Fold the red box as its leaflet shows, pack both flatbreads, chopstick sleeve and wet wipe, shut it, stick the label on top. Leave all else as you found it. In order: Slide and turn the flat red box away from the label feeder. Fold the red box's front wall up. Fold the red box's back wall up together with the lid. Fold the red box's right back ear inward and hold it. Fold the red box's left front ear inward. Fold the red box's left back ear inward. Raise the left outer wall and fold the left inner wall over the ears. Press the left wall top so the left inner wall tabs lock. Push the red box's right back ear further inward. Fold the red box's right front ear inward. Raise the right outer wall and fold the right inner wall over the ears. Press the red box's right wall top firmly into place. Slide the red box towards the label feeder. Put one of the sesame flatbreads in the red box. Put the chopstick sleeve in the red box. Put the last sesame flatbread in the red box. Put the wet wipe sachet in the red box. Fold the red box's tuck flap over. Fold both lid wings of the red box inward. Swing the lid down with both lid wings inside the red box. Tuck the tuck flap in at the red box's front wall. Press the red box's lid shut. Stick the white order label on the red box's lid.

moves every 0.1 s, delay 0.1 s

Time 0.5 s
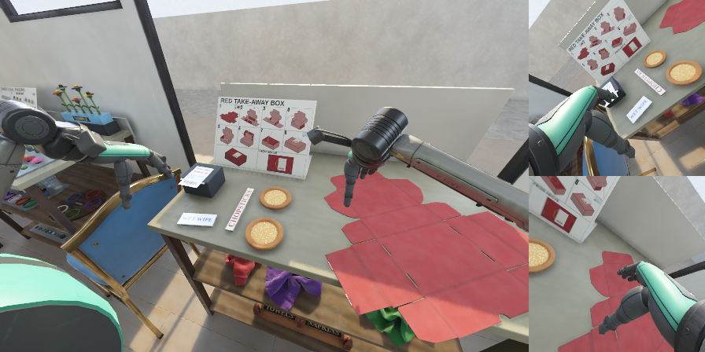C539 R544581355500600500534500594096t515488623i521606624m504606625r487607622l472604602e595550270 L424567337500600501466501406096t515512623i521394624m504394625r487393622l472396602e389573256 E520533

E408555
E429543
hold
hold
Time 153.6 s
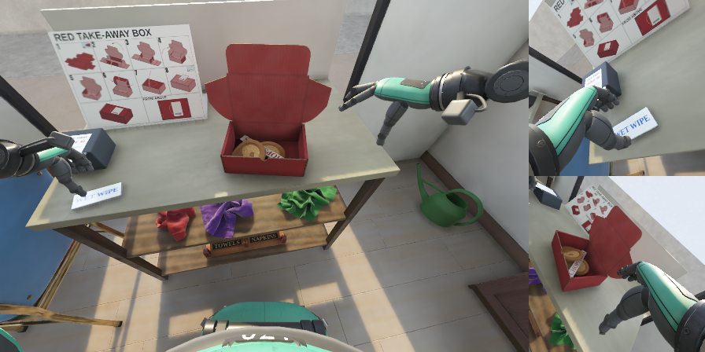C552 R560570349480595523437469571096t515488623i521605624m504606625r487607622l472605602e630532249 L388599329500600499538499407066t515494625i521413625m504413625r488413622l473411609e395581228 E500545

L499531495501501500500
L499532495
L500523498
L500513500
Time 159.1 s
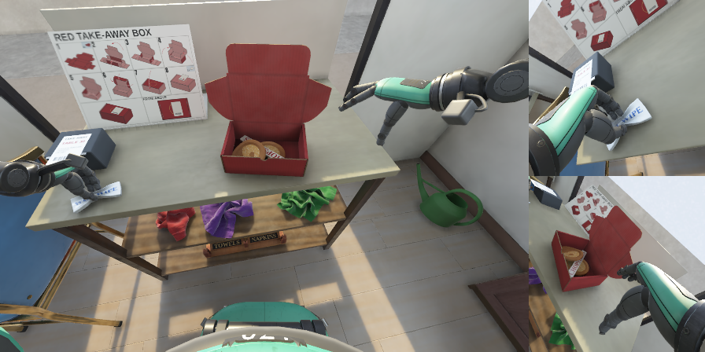C552 R560570349480595523437469571096t515488623i521605624m504606625r487607622l472605602e630532249 L388609328500600500537500407016t515472624i521441625m504441625r487447622l473444609e399584224 E500545

L500487500i500501500
L500470500i500495500m500495500r501494499l500492500
L501453500
L503465501r500493500
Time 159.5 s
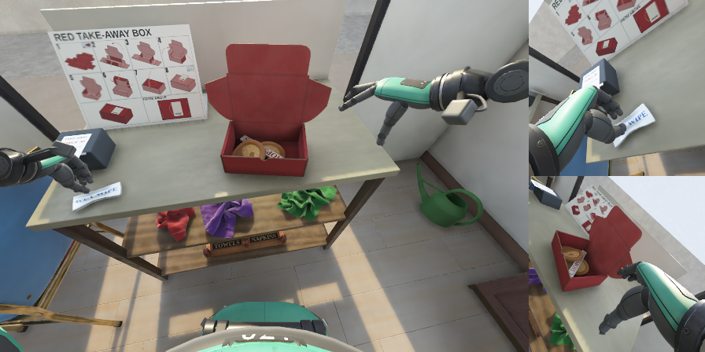C552 R560570349480595523437469571096t515488623i521605624m504606625r487607622l472605602e630532249 L388596328500600500537501407018t515471624i521438625m504438625r488442621l473438609e396581227 E500545

L502487501r499493501l499495500
hold
Ll500498500
L500500500
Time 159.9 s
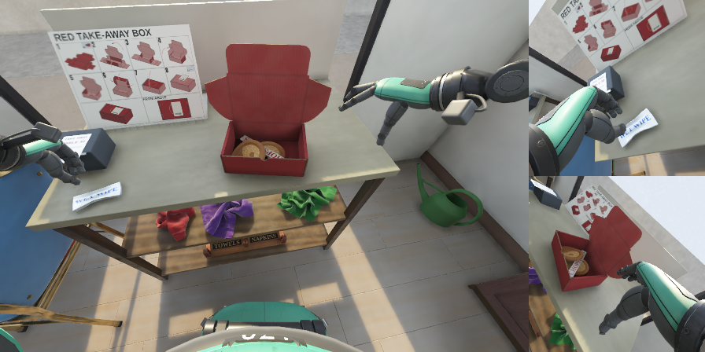C552 R560570349480595523437469571096t515488623i521605624m504606625r487607622l472605602e630532249 L389593328500600500537500407019t515471624i521437625m504437625r487435622l473434609e395580229 E500545

hold
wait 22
L500502499500512500500t500501500i500498500m500498500r500498500l500498500
L500504499500525500500t500507500i500492500m500492500r500493500l500493500
L499505499500529500500t500512500i500487500m500487500r500489500l500488500
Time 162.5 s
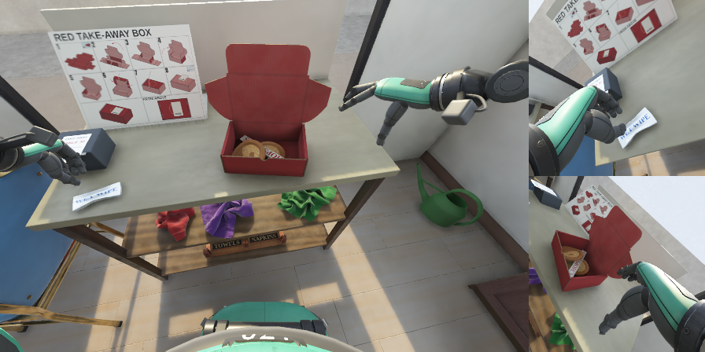C552 R560570349480595523437469571096t515488623i521605624m504606625r487607622l472605602e630532249 L389594328500600500520500402024t515473624i521434625m504434625r487433622l473431609e394580227 E500545

L499505499500529500500t500516500i500484500m500484500r500485500l500485500
L499506499500529500500l500491500
L499506499500529500500l500495500
L499505500500529499500l500498500
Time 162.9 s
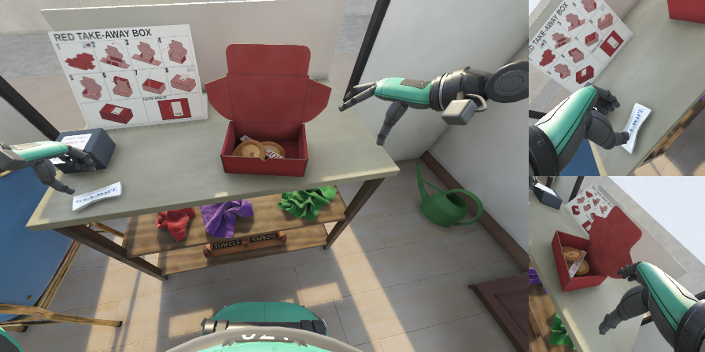C552 R560570349480595523437469571096t515488623i521605624m504606625r487607622l472605602e630532249 L388597328500600500477500403055t515488624i521418625m504418625r487418622l473417609e391577228 E500545

L499505499500530500500l500498500
L499506499500530500500
L499506499500529500500
L499506499500529500500
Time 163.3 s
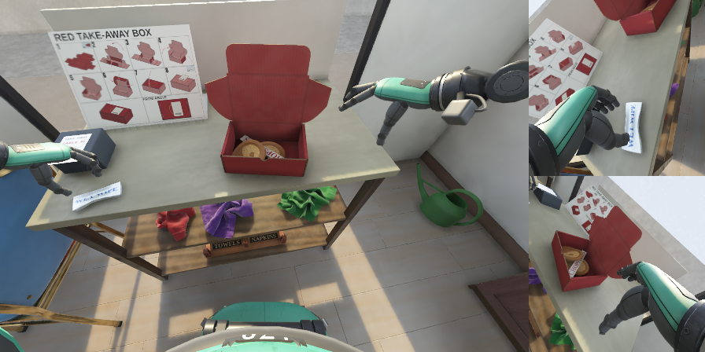C552 R560570349480595523437469571096t515488623i521605624m504606625r487607622l472605602e630532249 L388599328500600500437500422056t515489624i521418625m504418625r487418622l473415609e388572233 E500545

L499508499500529500500
L498515499500527500500
L498520499500523500500
L499517499500514500500
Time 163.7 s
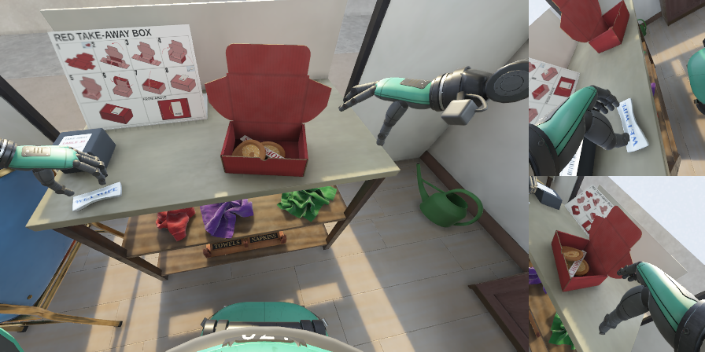C552 R560570349480595523437469571096t515488623i521605624m504606625r487607622l472605602e630532249 L388605327500600500412500453056t515489624i521418625m504418625r487418622l473415609e386569240 E500545

L500510500
L501507500
L500506500
L500504500
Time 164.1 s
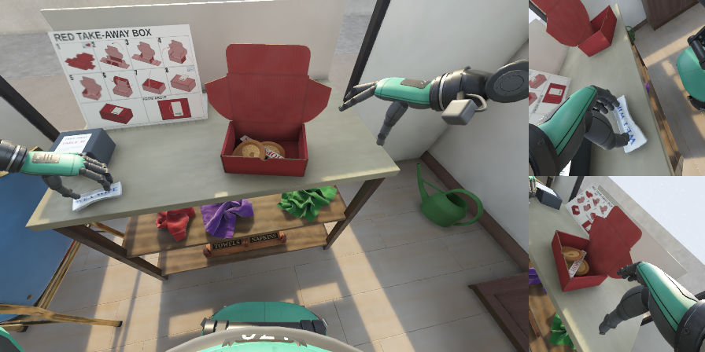C552 R560570349480595523437469571096t515488623i521605624m504606625r487607622l472605602e630532249 L388609327500600500410500457056t515489624i521418625m504418625r487418622l473415609e387570241 E500545

hold
hold
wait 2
L500501499
L500502499
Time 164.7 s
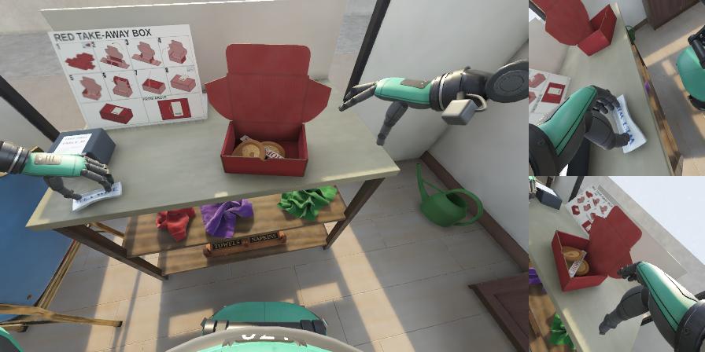C552 R560570349480595523437469571096t515488623i521605624m504606625r487607622l472605602e630532249 L388610327500600500410500457056t515489624i521418625m504418625r487418622l473415609e387570241 E500545

L500503500
L500503500t500498500i500502500m500501500r500502500l500502500
L500502500t500494500i500505500m500505500r500505500l500505500
L500502500l500505500
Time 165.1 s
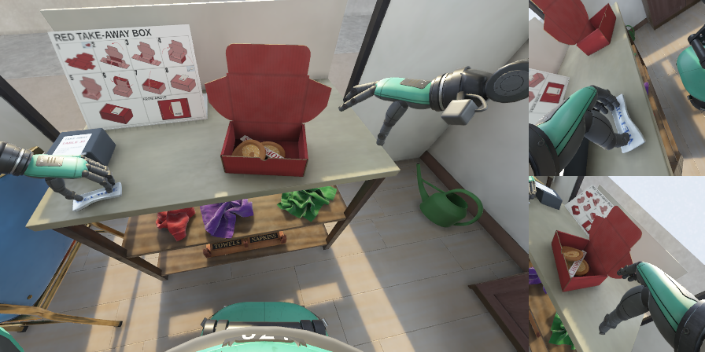C552 R560570349480595523437469571096t515488623i521605624m504606625r487607622l472605602e630532249 L388611327500600500410500457052t515487624i521419625m504419625r487420622l473418609e387570241 E500545

L500503500t500495500i500505500m500505500r500505500l500505500
L500503500t500496500i500505500m500505500r500505500l500505500
L499503500t500496500r500505500l500505500
Lt500496500i500504500m500505500r500506500l500505500
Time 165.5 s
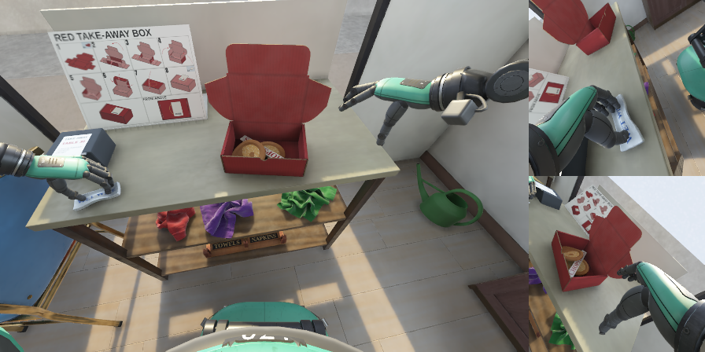C552 R560570349480595523437469571096t515488623i521605624m504606625r487607622l472605602e630532249 L388612327500600500410500457044t515483624i521424625m504425625r487427622l473424609e387571241 E500545

Lt500495500i500504500m500505500r500506500l500505500
L500503500i500504500m500505500r500506500l500505500
Lt500494500i500505500m500505500r500506500l500505500
Lm500505500r500506500l500505500
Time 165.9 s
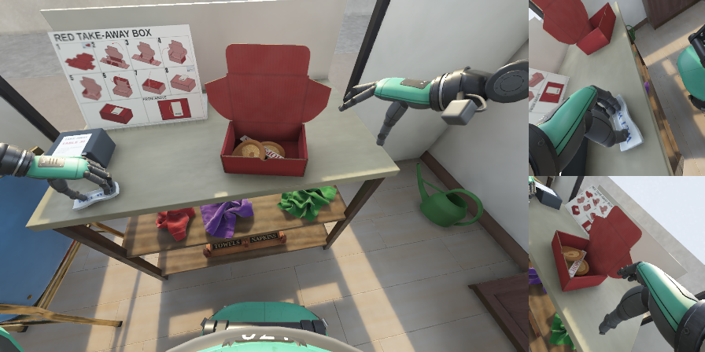C552 R560570349480595523437469571096t515488623i521605624m504606625r487607622l472605602e630532249 L388612328500600500410500457039t515482625i521427625m504428626r487434622l473431609e387571241 E500545

Lt500493500i500505500m500506500r500506500l500505500
Lt500496500i500505500m500506500r500506500l500505500
Lt500497499i500506500m500507499r500506500l500505500
L499504499i500507500m500507499r500506500l500505500
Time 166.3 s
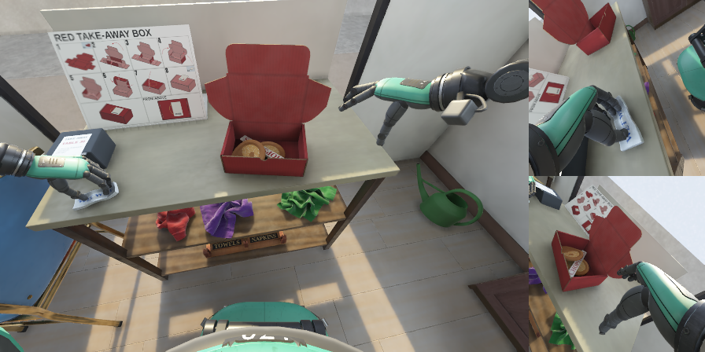C552 R560570349480595523437469571096t515488623i521605624m504606625r487607622l472605602e630532249 L388612328500600500410500457035t515481625i521430626m504432626r487442622l473437609e387571241 E500545

Li500507499m500507499r500506500l500505500
L499503499i500508499m500506499r500506500l500505500
Li500508500m500506500r500506500l500505500
Li500507500m500505500r500505499l500505500
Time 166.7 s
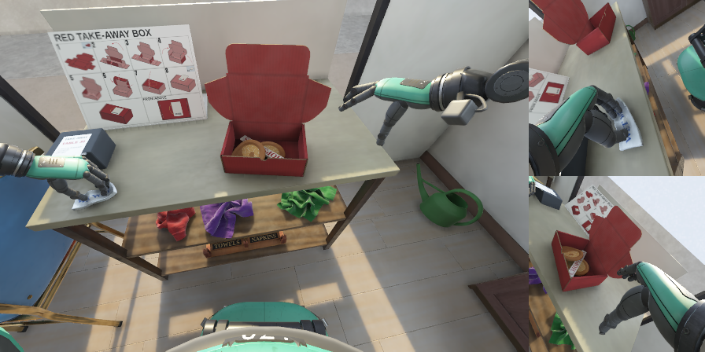C552 R560570349480595523437469571096t515488623i521605624m504606625r487607622l472605602e630532249 L388612328500600500410500457029t515481625i521436626m504439626r487450622l473444609e387571241 E500545

Lm500506500l500505500
Li500502499m500506500l500505500
Lm500506499l500504500
Lm500507499
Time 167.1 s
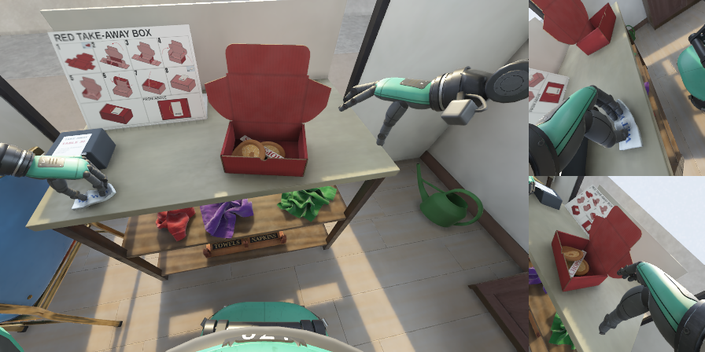C552 R560570349480595523437469571096t515488623i521605624m504606625r487607622l472605602e630532249 L388612328500600500410500457026t515481625i521438626m504443626r487453621l473450609e387571241 E500545

Lm500507499
Lt500492499i500503499m500502499r500496500l500497500
Lt501486498i500506498m501503498
Lt501481497i500509498m501504498
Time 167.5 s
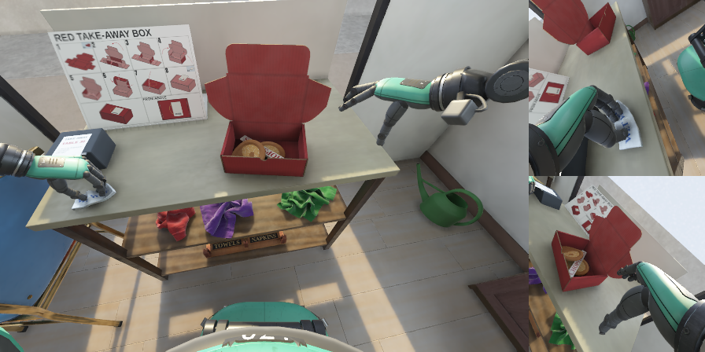C552 R560570349480595523437469571096t515488623i521605624m504606625r487607622l472605602e630532249 L388612328500600500410500457020t515478624i521439625m504446626r487450621l473448609e387571241 E500545

Lt501482497i499509498m501505498
L500503499t501485497i499509498r500502500l500501500
Lt501487497i499509498m500505499l500502500
Lr501503500
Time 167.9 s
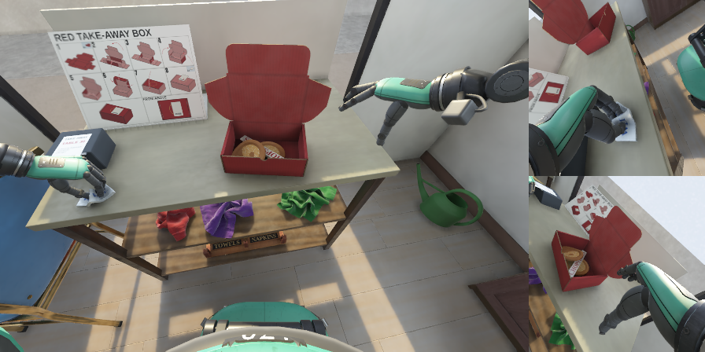C552 R560570349480595523437469571096t515488623i521605624m504606625r487607622l472605602e630532249 L388612328500600500410500457006t515468623i521443625m504449625r487450621l473449609e387571241 E500545

Lt501489497i500509497m500505499l500502500
Lt501488497i500509497m500505499r500502500l500502500
L499504500i500509497m500505498
Lt501487496m500505498
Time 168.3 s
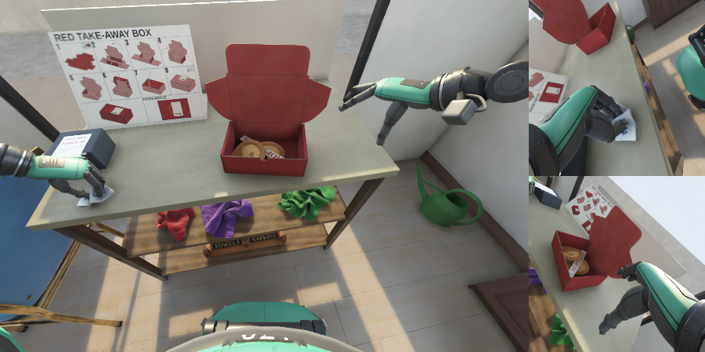C552 R560570349480595523437469571096t515488623i521605624m504606625r487607622l472605602e630532249 L388612328500600500410500457004t516468624i521445625m504451625r487453621l473451609e387571241 E500545

L499503499i499509497m501505498
Lt501486496
hold
Li500509497m500506498
hold
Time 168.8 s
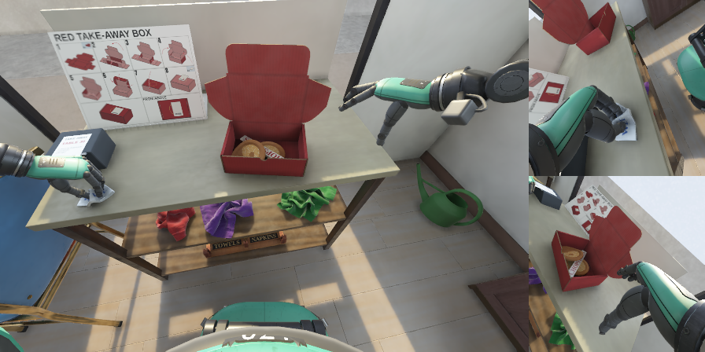C552 R560570349480595523437469571096t515488623i521605624m504606625r487607622l472605602e630532249 L388612328500600500410500457004t516468624i521445626m504452626r487453621l473451609e387571241 E500545

Li500510497
hold
Lt501485496
hold
hold
Lt501484495i499510496
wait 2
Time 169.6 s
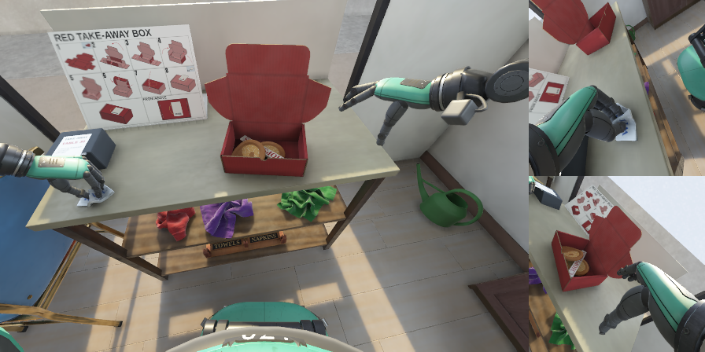C552 R560570349480595523437469571096t515488623i521605624m504606625r487607622l472605602e630532249 L388612328500600500410500457003t516468624i522447626m504452626r487453621l473451609e387571241 E500545

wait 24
L500499499
L500493499
L499489500
L500484501
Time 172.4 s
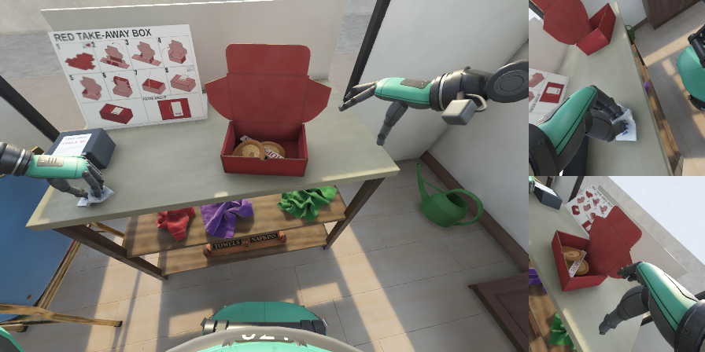C552 R560570349480595523437469571096t515488623i521605624m504606625r487607622l472605602e630532249 L388610327500600500410500457003t516468624i522447626m504452626r487453621l473451609e387570241 E500545

L503467505
L508449510
L518446514
L529454517
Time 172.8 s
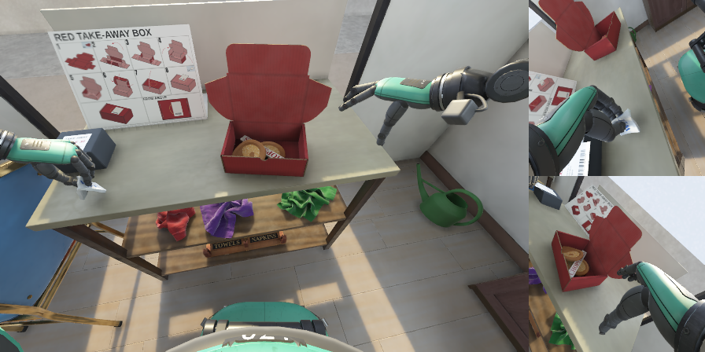C552 R560570349480595523437469571096t515488623i521605624m504606625r487607622l472605602e630532249 L391594331500600500410500457003t515468624i522447625m504452626r487453621l473451609e385565246 E500545

L542471519500501499500
L553488520500502499500
L558497521
L559499521500501500500
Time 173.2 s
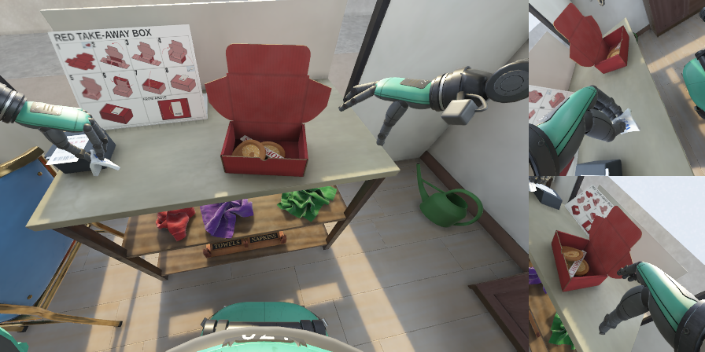C552 R560570349480595523437469571096t515488623i521605624m504606625r487607622l472605602e630532249 L410583339500600500409500458003t515468624i522447625m504452626r487453621l473451609e388565257 E500545

L559499520500502500500
L559499520
L558499521501501499500
L558499521501502499500
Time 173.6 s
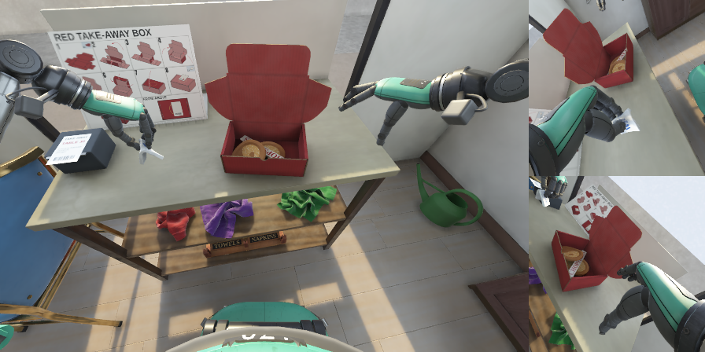C552 R560570349480595523437469571096t515488623i521605624m504606625r487607622l472605602e630532249 L436583348499600499408499461003t515468624i522447625m504452626r487453621l473451609e398569270 E500545

L558499520
L559500519500501499500
L559501517
L560502516
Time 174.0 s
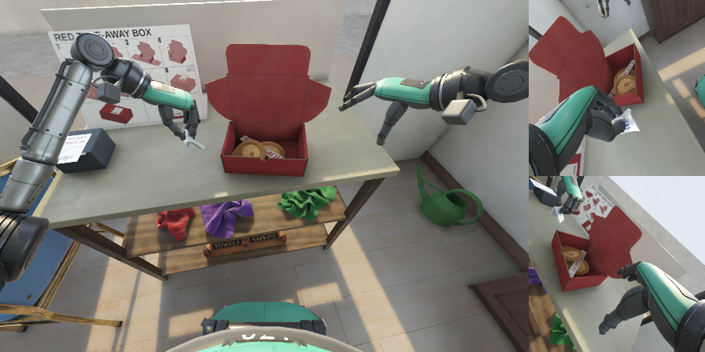C552 R560570349480595523437469571096t515488623i521605624m504606625r487607622l472605602e630532249 L462582357500600499407500463003t515468624i522447625m504452626r487453621l473451609e412570282 E500545

L560503516501500500500
L560503515
L560504514
L560506513
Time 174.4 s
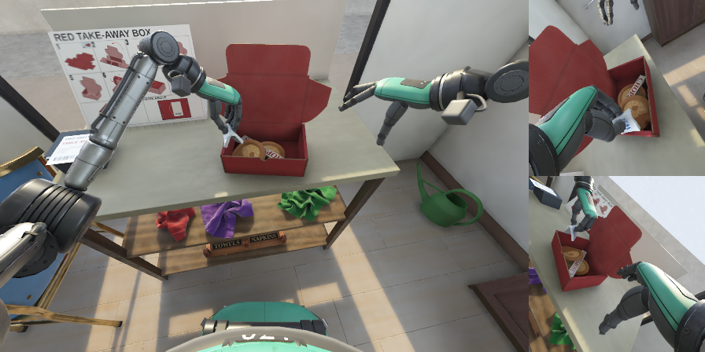C552 R560570349480595523437469571096t515488623i521605624m504606625r487607622l472605602e630532249 L488584363500600499407499463003t515468624i522447625m504452626r487453621l473451609e428568292 E500545

L559510509
L555514504
L534510501
L511504500
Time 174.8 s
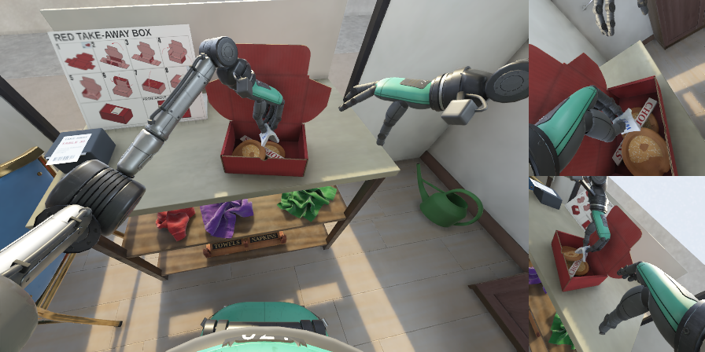C552 R560570349480595523437469571096t515488623i521605624m504606625r487607622l472605602e630532249 L512588366500600499407499464003t515468624i522447625m504451626r487453621l473451609e442566296 E500545

hold
hold
hold
hold
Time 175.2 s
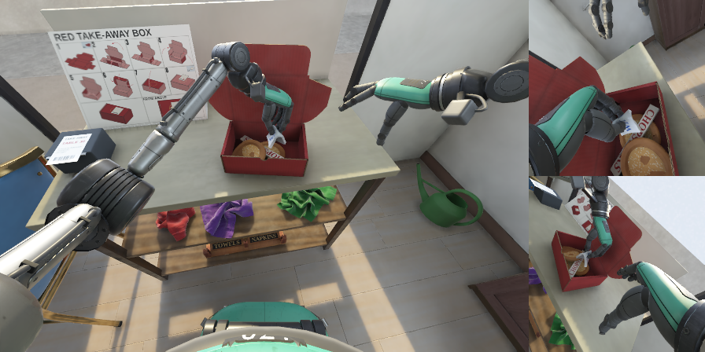C552 R560570349480595523437469571096t515488623i521605624m504606625r487607622l472605602e630532249 L513588366500600500407500463003t515468624i522447625m504452626r487453621l473451609e443566296 E500545

hold
hold
hold
hold
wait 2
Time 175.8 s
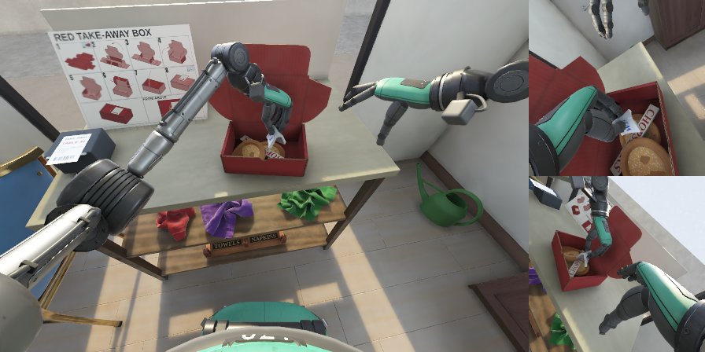C552 R560570349480595523437469571096t515488623i521605624m504606625r487607622l472605602e630532249 L513588366500600500407500463003t515468624i522447625m504452626r487453621l473451609e442567296 E500545

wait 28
L502510500500502500500
L505520501500503500500
L506524501500504500500
L505523501501504500500
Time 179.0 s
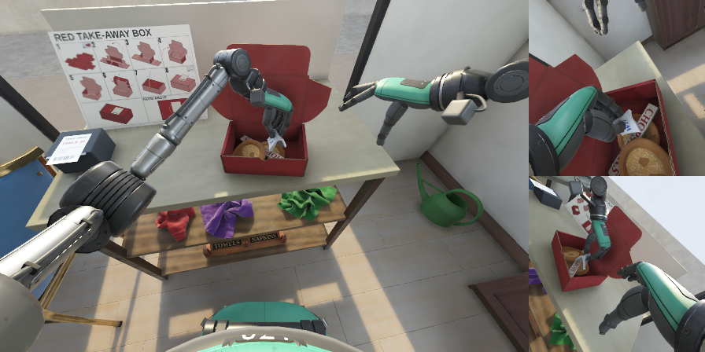C552 R560570349480595523437469571096t515488623i521605624m504606625r487607622l472605602e630532249 L514594367500600499406500466003t515468624i522447625m504452626r487453621l473451609e444568295 E500545

L503519500
L501514500i499508497
L500508499t501491497i499502499m500499499r500494501l498494501
Lt500502499i499490500m500488499r499483502l498484501
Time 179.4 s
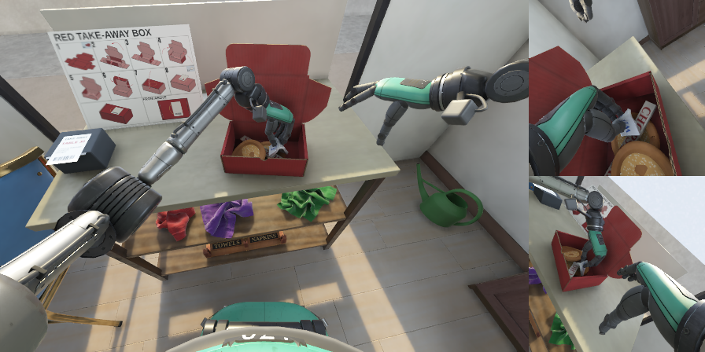C552 R560570349480595523437469571096t515488623i521605624m504606625r487607622l472605602e630532249 L515601367500600500405500469003t515468624i522447625m504451626r487453621l473451609e445570294 E500545

Lt500509500i499483500m500483500r500480501l500478500
Lt500510500i500485499m501481499r501481500
Lt500508500i500489499m501485499r501491499
Li500494499m501490498r500496499l501496499
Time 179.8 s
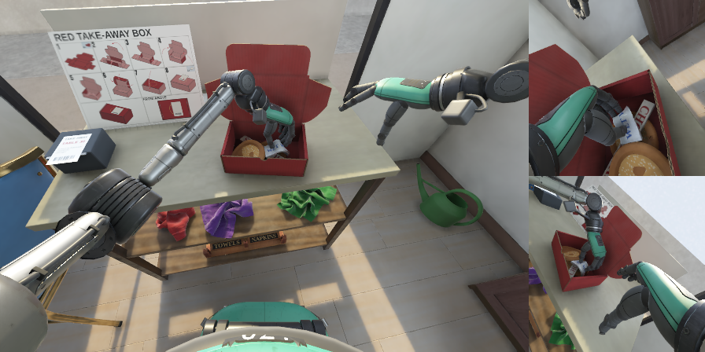C552 R560570349480595523437469571096t515488623i521605624m504606625r487607622l472605602e630532249 L515602367500600500405500469032t515478624i521429625m504431625r487430623l472429610e445570294 E500545

Li500498500m500495499
Lt500499500i500502500m499501500
Lt500498500m499504501
hold
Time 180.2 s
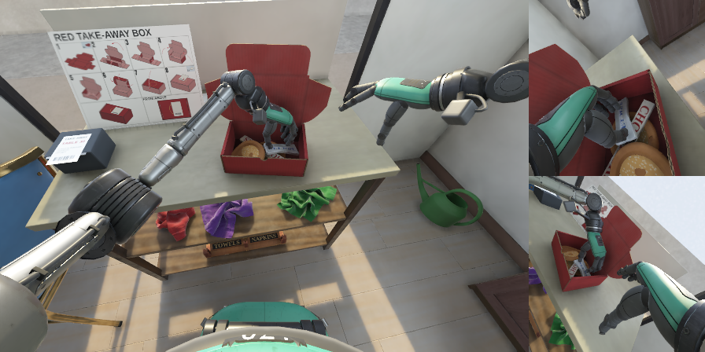C552 R560570349480595523437469571096t515488623i521605624m504606625r487607622l472605602e630532249 L515602367500600500405500469038t515479624i521427625m504425624r487428622l473426609e445570294 E500545

hold
Lm500501500
hold
hold
R478486497504498504500t500505502i500495501m500498500r500498500l500498501 L492478495500497499500t500503500i500497500m500496500r500496500l500496500
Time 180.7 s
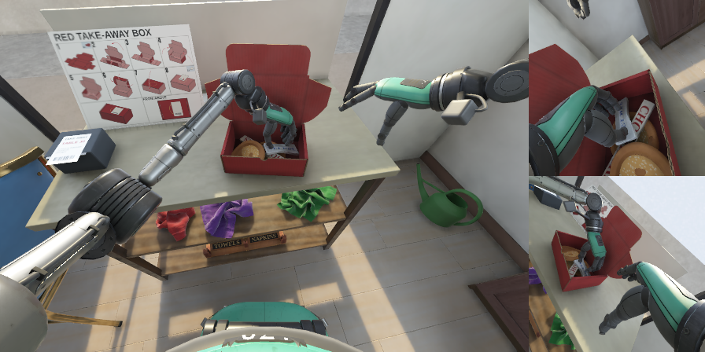C552 R560570349480595523437469571096t515488623i521605624m504606625r487607622l472605602e630532249 L515602367500600500405500469035t515478624i521428625m504428625r487428622l473426609e445570294 E500545

R455472494508495508500t500511502i500489501m500492500r500492500l500494503 L482459488501493497500t500508500i500493500m500492500r500492500l500493500
R445466492510494510500t500514501i500486501m500488500r500489500l500492504 L466465477502486496500l500493500
R449469493510495509500m500488500r500489500 L452483467503480494500
R468481495506497506500t500501499i500496500m500495500r500496500l500495502 L446491463503478493500
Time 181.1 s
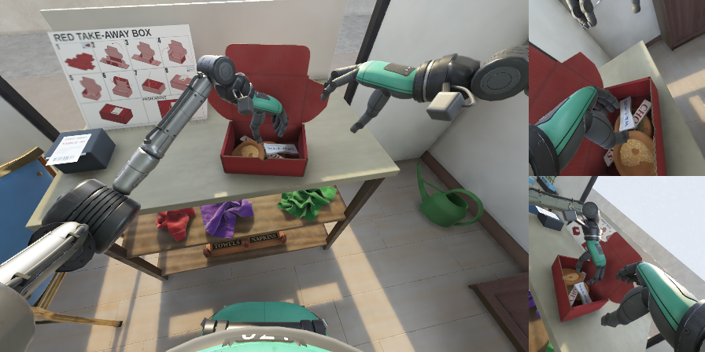C552 R539557346466588533437453562075t515503625i521591626m504594625r487595622l472597606e629532254 L502589358506600505413508451049t515485624i521421625m504421625r487421622l473418609e429576287 E500545

R489492498t500502500m500495500r500496500l500495502 L450492465503479494500
Rt500505500i500498500m500499500r500496500 L470495477501487497500
Rt500502500i500499500m500498500r500499500
R501501501t500502500m500499500r500498500
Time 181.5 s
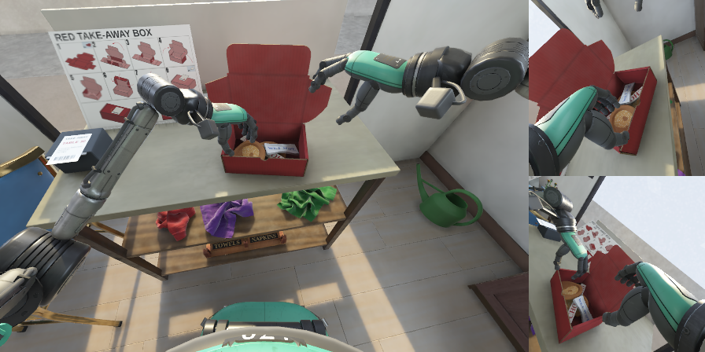C552 R536555346464587534437450560069t515506625i521589626m504591625r488591622l472592608e629532256 L488586349511599510426514435050t515486624i521421625m504420625r487420622l473418609e416581274 E500545

Rt500499500l501498501 L500501501500500500500
Rt500499500m500499500
Rl500500501
hold
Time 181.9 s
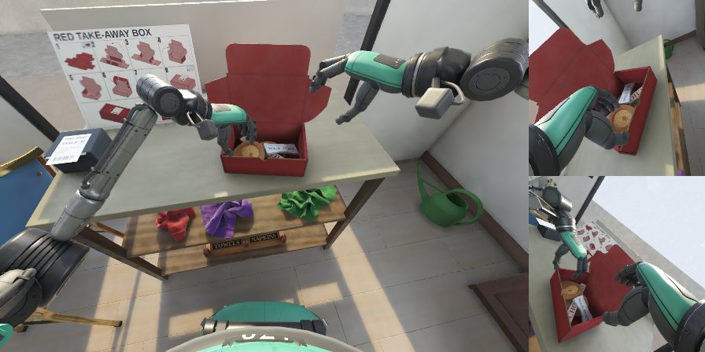C552 R536555346464587534437450560069t515505625i521589626m504590625r488590622l473590609e629532255 L488586349511599510426515435050t515486624i521421625m504420625r487420622l473418609e415582274 E500545

hold
hold
Re500505500
Re500510500
Re499512501
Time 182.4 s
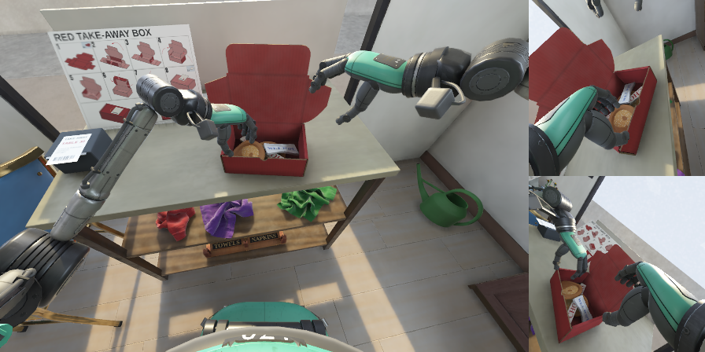C552 R536555346464587534438450560069t515505625i521589626m504590625r488590622l473590609e628534256 L488586349511599510426514435050t515486624i521421625m504420625r487420622l473418609e415582274 E500545

Re498512502
R500500500e499514500
Re498514501
R500500500501500499500e498514501
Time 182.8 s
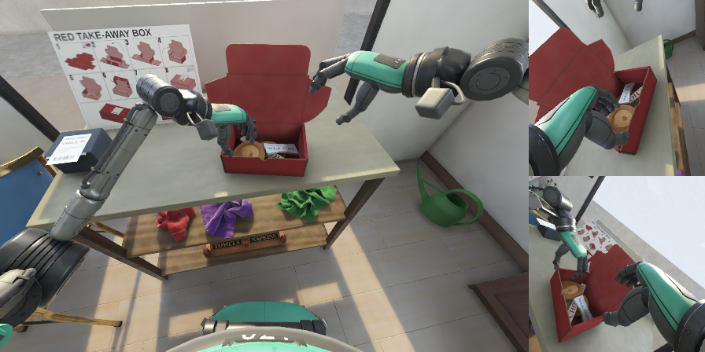C552 R536556346463587534438450560069t515505625i521589626m504590625r488590622l473590609e628540256 L488587349511599510426514435050t515486624i521421625m504420625r487420622l473418609e415582274 E500545

R500500500e497516502
Re496518502
R499500500e495521502
R499499500500499500500e493523503
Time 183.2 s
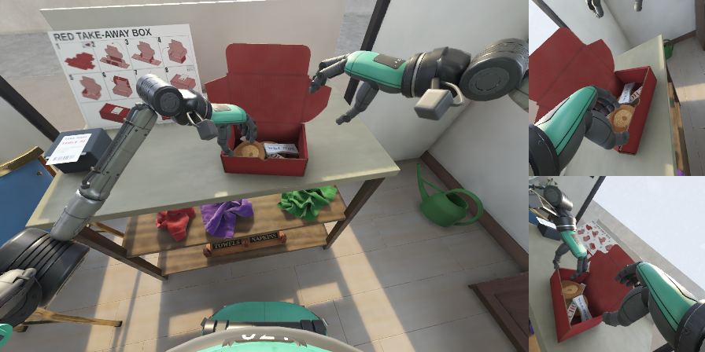C552 R536555346464587535438450560069t515505625i521589626m504589625r488590622l473590609e626547257 L488586349511599510426514435050t515486624i521421625m504420625r487420622l473418609e415581274 E500545

Re491526504
Re492522503
hold
hold
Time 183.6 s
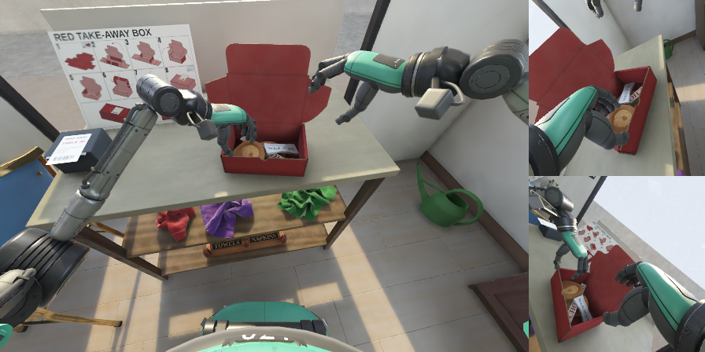C552 R536555346464587535437450560069t515505625i521589626m504589625r488590622l473590609e623555258 L488586349511599510426514435050t515486624i521421625m504420625r487420622l473418609e415581274 E500545

hold
R500500499
Rt506503501i500505499m500501500
Rt534522498i501515497m500510500r500505500l499502499
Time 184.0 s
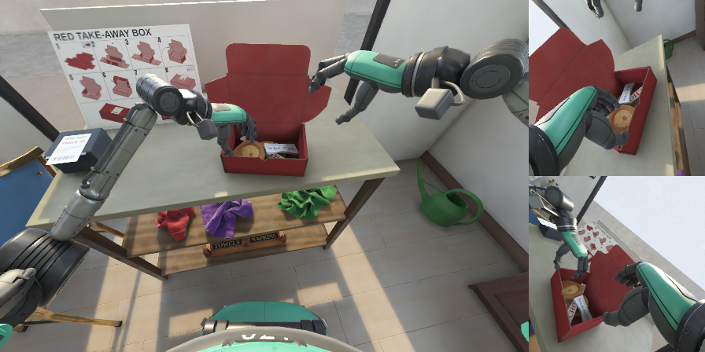C552 R536555346464587535437450560069t516505625i521590625m504590625r488590622l473590609e623555258 L488586349511599510426514435050t515486624i521421625m504420625r487420622l473418609e415581274 E500545

Rt553547485i503537486m500529499r499515498l497507497
Rt546567466i505541479m500550487r497537490l492520490
Rt511573455i504534477m500548478r496542483l489531479
Rt488553464m500525485r497530484l490527478
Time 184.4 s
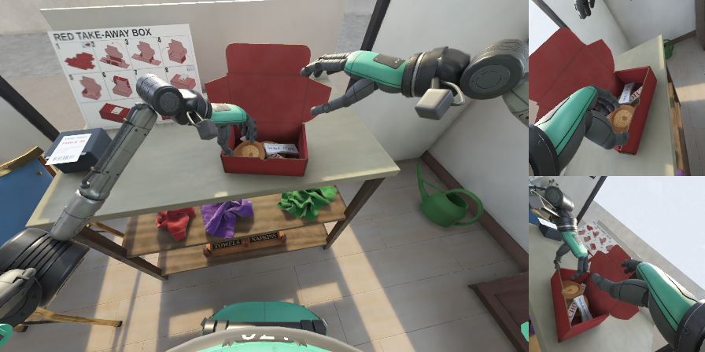C552 R536555346464587535437450560048t576576592i526635605m504641614r485627613l465609599e623555258 L488586349511599510426514435050t515486624i521421625m504420625r487420622l473418609e415581274 E500545

Ri501508492m500510491l495512487
Rt491508495m500506494r499507492l498503496
Rt494504499r499506493l500501498
R487498509501501505500 L499511500500503500500
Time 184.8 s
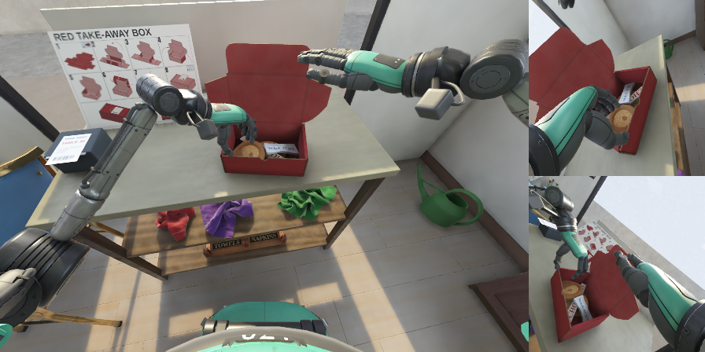C552 R536555346464587535437450560031t559602575i526643597m504653603r483643599l460622586e623555258 L488586349511599510426514435050t515486624i521421625m504420625r487420622l473418609e415581274 E500545

R467494524502502512500l500501499 L497529501500508500500
R455494536502502514500t497501500 L496533502499518500500
R453495543502502512500 L497521503499529500500
R456497547501501507500t501500500 L499508502500526499500
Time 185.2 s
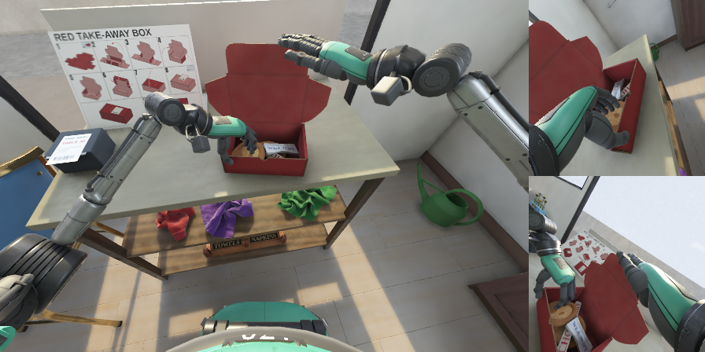C552 R519553360450578537449439560029t554604574i526643597m504654602r483645597l460623585e609566272 L487597349512599506411513456050t515486624i521421625m504420625r487420622l473418609e415581273 E500545

R460498548499500503500 L500501500501513499500
R471505534t501500500 L500500499t499499500
R486516512t501500500
R497520493502501500500
